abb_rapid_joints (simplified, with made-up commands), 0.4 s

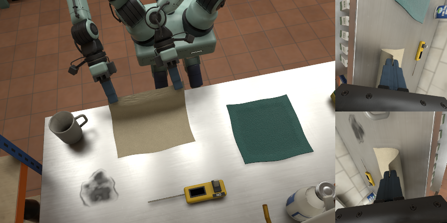R joints -22 -15 -30 124 -4 16 -113, 365 -281 87, 69 16 -70, -71 0 -70, 2. L joints -53 24 0 110 -76 60 7, 362 -62 87, 70 14 -70, 71 0 71, 2. Torso joints 261. Camera 894 -147 820, -51 4 -86, 19 98 -7
T_ROB_R: MoveAbsJ [-21.8,-14.7,-30.2,124.3,-4.0,15.9,-112.7], v10, fine, tool0;
T_ROB_R: g_MoveTo 2.0;
T_ROB_L: MoveAbsJ [-53.0,23.6,0.0,109.6,-75.9,60.0,7.1], v10, fine, tool0;
T_ROB_L: g_MoveTo 2.0;
Set_torso [261.3];

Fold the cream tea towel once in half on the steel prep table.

T_ROB_R: MoveAbsJ [-17.0,-7.5,-24.0,114.9,-7.9,23.1,-104.9], v100, fine, tool0;
T_ROB_R: g_MoveTo 0.4;
T_ROB_L: MoveAbsJ [-48.1,25.5,0.8,100.7,-68.2,58.0,-5.5], v100, fine, tool0;
T_ROB_L: g_MoveTo 0.0;
